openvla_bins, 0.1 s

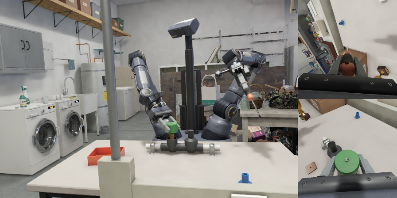R 109 135 1117, 56 65 -51, -74 11 -67, 57. L 420 -39 1038, 6 74 -67, 49 56 67, 32. Base. Camera 373, -5 -99 -10

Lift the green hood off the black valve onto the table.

125 129 121 128 128 128 119 128 128 128 128 128 128 55 128 128 128
